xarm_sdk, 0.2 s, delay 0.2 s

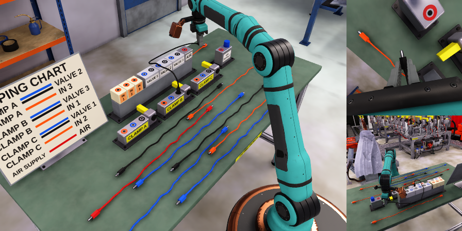R 873 -297 106, -4 -9 -100, -91 42 0, 14. Base. Camera -70 816 908, 53 -51 -67, -70 -72 0
arm.set_servo_cartesian([873.2, -296.8, 106.1, -179.8, -5.7, -114.8])
arm.set_gripper_position(112)
base.move(0.0, 0.0, 0.0)

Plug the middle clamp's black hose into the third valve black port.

arm.set_servo_cartesian([844.2, -251.9, 148.4, -180.1, 9.2, -129.7])
arm.set_gripper_position(0)
base.move(0.1, -0.1, 0.0)
